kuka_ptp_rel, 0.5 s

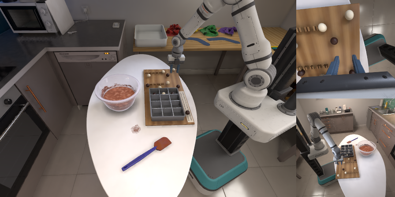R joints 68 31 114 1 35 45, 238 -444 88, 0 1 -100, -92 40 0, 35. Torso joints 532. Base. Camera 818 307 688, -32 -65 -69, -90 44 1

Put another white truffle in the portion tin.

PTP_REL {A1 8.54, A2 6.69, A3 -12.39, A4 -0.10, A5 5.67, A6 -8.46}
